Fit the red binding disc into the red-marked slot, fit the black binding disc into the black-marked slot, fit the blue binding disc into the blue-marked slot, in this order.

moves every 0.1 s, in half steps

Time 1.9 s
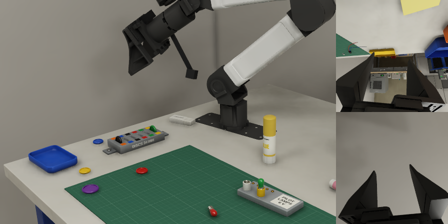C520 R470599582424558529467504406075 L599599399443578473529488405075

hold
R500500490496498499500
R500502475489494495500
R501502459479490493500
R501500445471486491494
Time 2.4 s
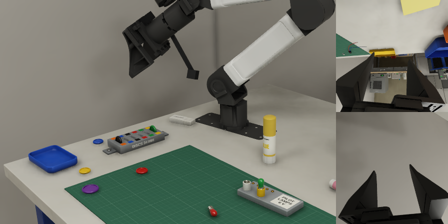C520 R470600578425562523470498405075 L599599400443578473529488405075

R499498436468486488500
R500500430466484486494
R502502429465484482500
R504506429466484478494
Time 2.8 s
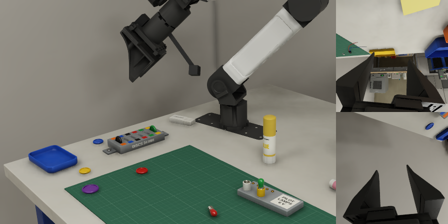C520 R471601566430572501478480405063 L599599399443578473529488405075

R504504431469486476500
R504506433469486474494
R505504435470486472500
R505504437472486471494
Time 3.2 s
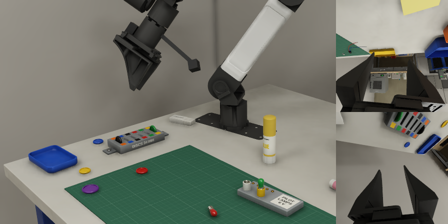C520 R472603553444581480482464408051 L599599399443578473529488405075

R506502438475488467500
R506504438478488464494
R506504440480488462500
R506504442484490461496
